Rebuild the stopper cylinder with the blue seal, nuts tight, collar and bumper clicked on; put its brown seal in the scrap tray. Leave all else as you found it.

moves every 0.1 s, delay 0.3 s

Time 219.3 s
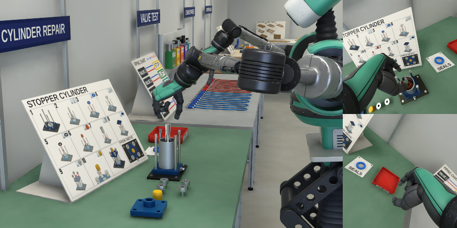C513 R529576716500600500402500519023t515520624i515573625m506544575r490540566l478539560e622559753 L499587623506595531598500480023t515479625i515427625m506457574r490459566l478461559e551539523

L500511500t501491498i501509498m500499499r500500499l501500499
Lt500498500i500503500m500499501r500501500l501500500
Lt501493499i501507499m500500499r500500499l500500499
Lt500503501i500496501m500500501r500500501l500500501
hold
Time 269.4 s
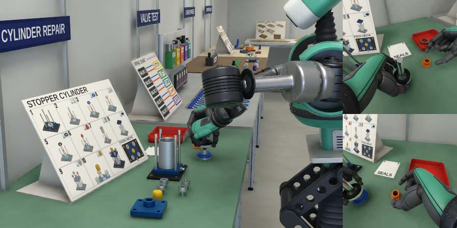C513 R527620695488579439402500520030t515515624i515575626m506544574r490540566l478539559e632560753 L530620662511586550598499480028t515483624i515424625m507455563r489457556l478458551e533553553

Ri500499500m500500501r500500501 L500500500
Ri499505501 L500502500
Rt500501500l500500501 L500504500
L500505500
Rt500501500 L500505500
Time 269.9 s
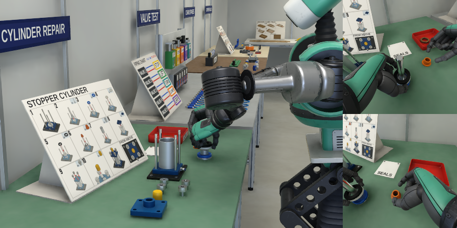C513 R527620695488579439402500520022t515520624i515570625m506543574r490540566l479539559e632560753 L530622662511586550598500480028t515483624i515424625m507455563r489457556l478458551e533554553

L500505500
L500505500
L500505499
L500505499
L500505500t500488498
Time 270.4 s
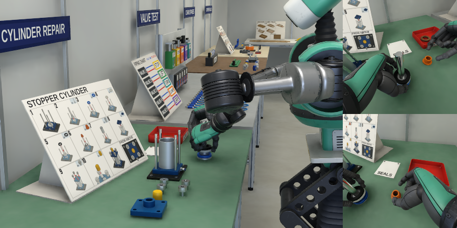C513 R527620695488579439402500520022t515521624i515572626m506543574r490540566l479539560e632560753 L530624662511586550598499480028t515483624i515424625m507455563r489457556l478458551e533556554

L500505500
L500505500
L500505500
L500499500
hold
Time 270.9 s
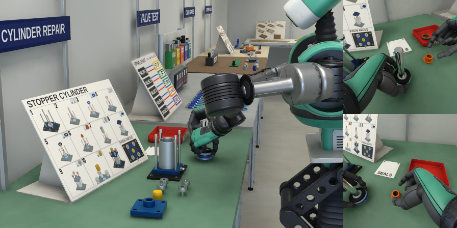C513 R527620695488579439402500520022t515521624i515572626m506543574r490540566l479539560e632560753 L530627662511586550598500480028t515483624i515424625m507455563r489457556l478458551e533558554

hold
hold
hold
hold
R499508495
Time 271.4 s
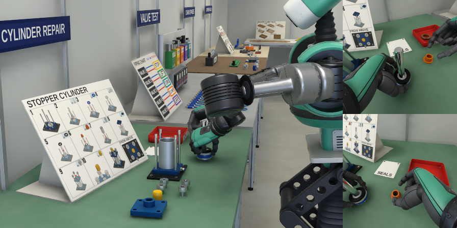C513 R527620695488579439402500520022t515521624i515572626m506543574r490540566l479539560e632560753 L530627662511586550598499480028t515483624i515424625m507455563r489457556l478458551e533558554

R498517491
R499521493
R500519497
R500511500
hold
hold
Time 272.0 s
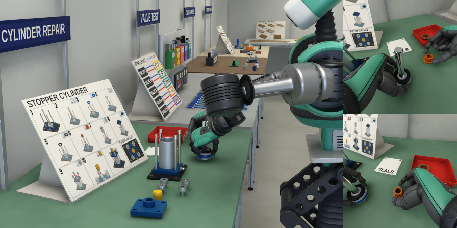C513 R527627693488579439402500520022t515521624i515572626m506543574r490540566l479539560e631566752 L530627662511586550598499480028t515483624i515424625m507455563r489457556l478458551e533558554

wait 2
Rt500503500i500496500 Lt500491499i501508499
Rt500509500i500491500 Lt500497500i500503500
Rt500512500i501488500 Lt500501500i500499500
Rt500504499i500496499r500500499l500500499 Lt500501500i500499500
Rt500507498i501492498m500500498r500500498l500500498 Lt500502500i500498500
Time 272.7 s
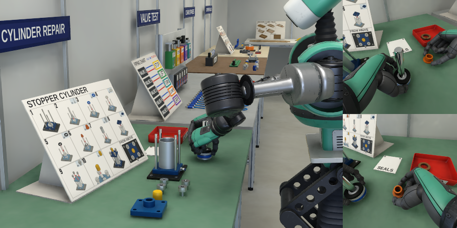C513 R527628693488579439402500520020t515522624i515571626m506543574r490540566l479539560e631568752 L530627662511586550598499480028t515483624i515424625m507455563r489457556l478458551e533558554

Rt501512496i502488496m500500497r500500497l501500497 Lt500502500i500498500
Rr500500497 Lt500506500i500494500m500500502r500501501l500501501
Rt501513497i501488497m500500497r500500497l501501497 Lt500506500m500501506r500501502l501502504
Rt501512497i501488496m500500497r500500497 Lm500502507r500502506l500501503
Rm500500497r500500497l500500498 Li500498500m500501507r500501504l501502505
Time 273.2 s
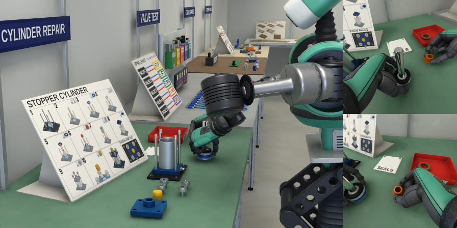C513 R527628693488579439402500520010t515529624i516564625m506544572r490540564l479539558e631568752 L530627662511586550598499480033t515486624i515421625m507455563r489457556l478458551e533558554

Rm500500497r500500497l500500498 Lm500500506r501503504l500500503
Lr501502503l500500503
Rm500500497r500501497l500501498 Lr500501503l501500502
Lr500499504l501501503
R500498500m500500497l500501498
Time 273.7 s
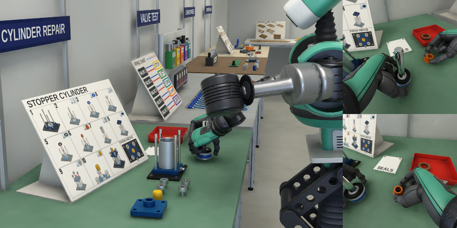C513 R527628693488579439402500520010t515529624i515564625m506544568r490540560l479540554e631568752 L530627662511586550598499480040t515491624i515416625m507457572r490460561l478460556e533558554

R500487500r499501499 Lr500499501
R500473499 L500497498r500499500
R502463494m500501498r500501499l500501499 L499486493
R504459488 L498474486
R506461481 L496467477e508477472
